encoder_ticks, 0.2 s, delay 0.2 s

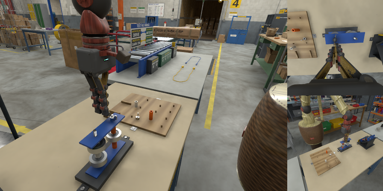R joints -41 26 29 81 0 44 21, 508 418 149, 1 0 -100, -34 94 0, 0. Torso joints 329. Base. Camera 145 611 396, 63 -63 -45, -70 -72 3
1580,2344,2374,2966,2047,2548,2289,0,329,0,0,2048

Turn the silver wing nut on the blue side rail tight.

1592,2291,2399,3029,2044,2510,2279,0,329,0,0,2048
